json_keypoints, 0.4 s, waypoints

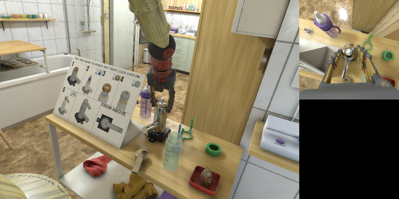R 580 263 156, 34 29 -89, 65 -76 0, 53. Camera 142 -273 503, 52 74 -43, 84 -54 8
{"arm": {"points": [539.9, 227.5, 263.0, 556.4, 290.4, 155.7, 604.1, 235.1, 155.5]}}

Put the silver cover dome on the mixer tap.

{"arm": {"points": [541.3, 228.8, 249.3, 559.9, 287.1, 141.4, 601.1, 239.5, 141.1]}}
